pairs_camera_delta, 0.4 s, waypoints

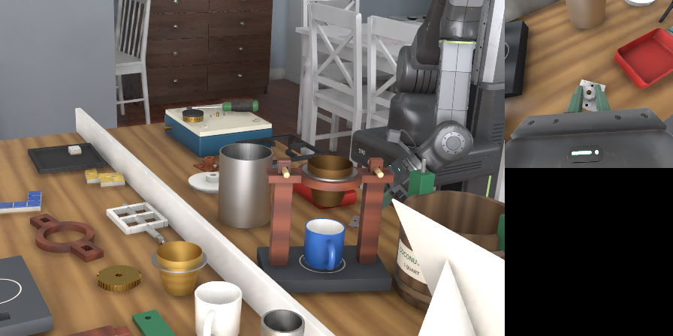R 241 88 1496, -73 64 24, 0 -35 94, 21. Base. Camera 1403, 4 -94 -34

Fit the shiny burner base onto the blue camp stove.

position x=-6 y=-56 z=-5 rotation rx=+0.0 ry=+0.7 rz=+0.2 grip=-21 | base forward=+0 left=+0 turn_left=+0.0
